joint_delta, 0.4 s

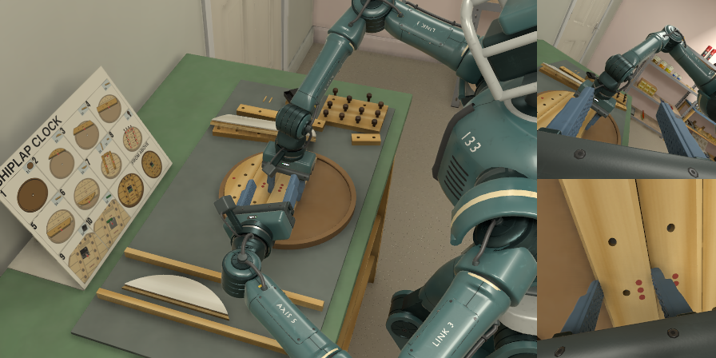R joints 105 23 -128 97 -84 56 -16, 474 -111 43, 8 -1 -100, 99 -9 8, 57. L joints 53 58 -56 102 -21 53 -64, 449 110 270, 0 -100 1, -94 0 35, 76. Torso joints 411. Base. Camera 244 915 1054, 19 -71 -68, -97 -24 -1

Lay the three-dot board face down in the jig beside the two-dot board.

R499500500499500500499515 B500500500
